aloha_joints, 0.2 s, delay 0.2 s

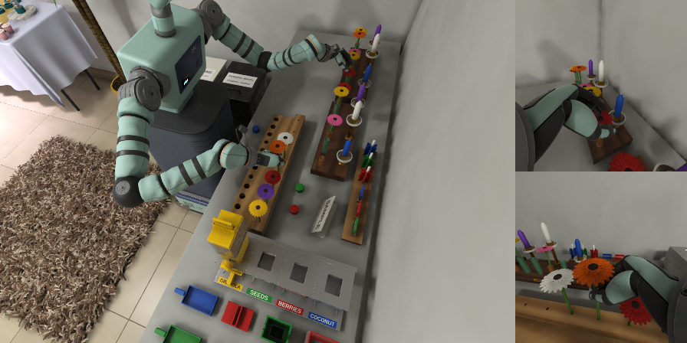R joints 34 73 -26 121 70 -47 94, 523 -203 162, 12 71 -69, 98 -18 -1, 1, tips 13 30 105, 18 42 105, 3 44 104. L joints 51 19 -6 96 19 -121 148, 660 283 190, 72 -5 -70, -7 -100 0, 29, tips 12 -19 105, 18 -60 106, 3 -60 105. Torso joints 192. Base. Camera 693 -711 898, -25 49 -84, 94 35 -7
[0.884, 0.328, -0.112, 1.675, 0.329, -2.108, 2.581, 0.36, 0.012, -0.019, 0.105, 0.018, -0.060, 0.106, 0.003, -0.060, 0.105, 0.595, 1.273, -0.460, 2.112, 1.227, -0.821, 1.633, 0.01, 0.013, 0.030, 0.105, 0.018, 0.042, 0.105, 0.003, 0.044, 0.104, 0.192, 0.000, 0.000, 0.000]

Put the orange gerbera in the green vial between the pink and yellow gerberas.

[0.884, 0.328, -0.112, 1.675, 0.330, -2.108, 2.581, 0.36, 0.013, -0.019, 0.105, 0.018, -0.060, 0.106, 0.003, -0.060, 0.105, 0.726, 1.384, -0.423, 2.148, 1.421, -0.906, 1.683, 0.00, 0.013, 0.036, 0.103, 0.018, 0.042, 0.105, 0.003, 0.043, 0.104, 0.192, 0.000, 0.000, 0.000]
